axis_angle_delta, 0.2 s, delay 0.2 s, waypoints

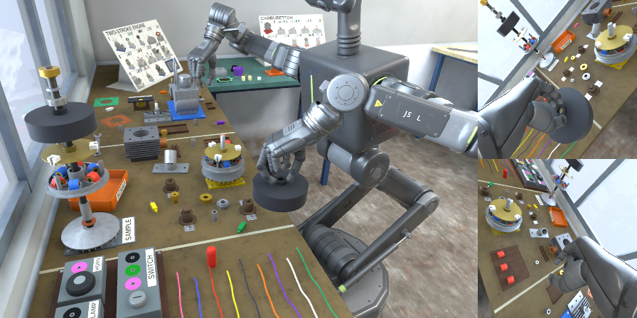R 390 -281 208, 0 0 -100, 91 42 0, 11, tips 15 28 124, 15 65 125, 6 43 74, -10 40 66, -21 39 59. L 425 248 161, 0 0 -100, -87 50 0, 19, tips 15 -28 124, 24 -62 125, 6 -63 125, -10 -42 56, -22 -42 51. Base. Camera 779 758 555, -39 -78 -50, -90 44 1

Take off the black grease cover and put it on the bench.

right position: 0.0 0.0 0.0; rotation: 0.00 0.71 -0.70 0.4; gripper: 1.1; thumb: 0.0 0.0 0.0; index: 0.0 0.1 0.0; middle: 0.0 0.0 0.0; little: 0.1 0.0 0.0
left position: 0.0 0.1 -9.2; rotation: -0.01 0.00 1.00 3.9; gripper: 0.5; thumb: 0.1 -1.2 -0.3; index: -0.1 0.6 -0.2; middle: 0.1 0.5 -0.2; ring: -0.1 0.1 0.1; little: 0.0 0.0 0.0
base: 0.0 0.0 0.0
